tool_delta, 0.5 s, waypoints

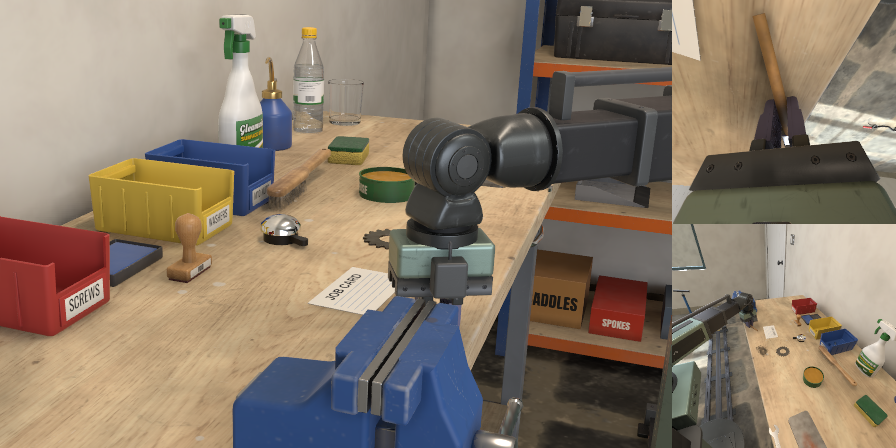R 110 380 803, 0 100 0, 99 0 11, 12. Camera 393, 1 31 95, 100 -2 0

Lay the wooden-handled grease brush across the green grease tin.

R500500458500500500488
